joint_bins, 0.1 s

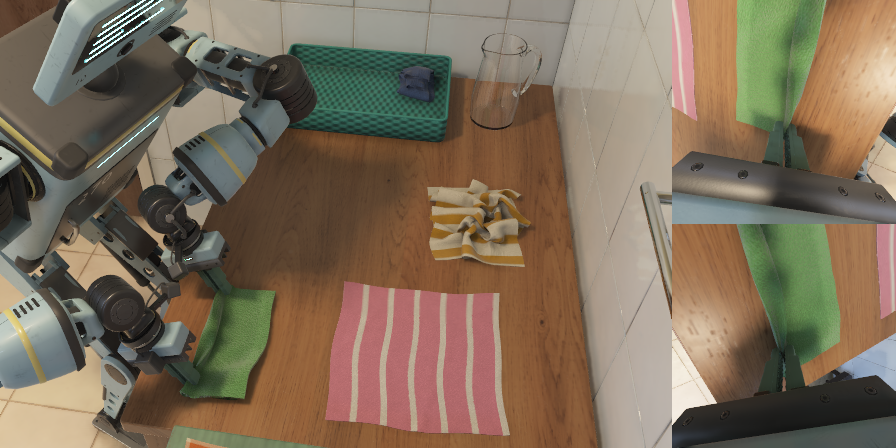R joints 109 69 -88 135 -119 69 -36, 452 -249 26, 38 16 -91, 88 25 41, 6. L joints 134 -6 -108 111 75 -85 46, 393 -61 30, 40 12 -91, -87 -27 -41, 5. Torso joints 297. Base. Camera 970 -714 1021, -33 64 -70, 89 46 0

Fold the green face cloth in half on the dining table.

127 129 128 130 125 128 129 13 128 127 128 128 128 127 130 0 128 128 128 128
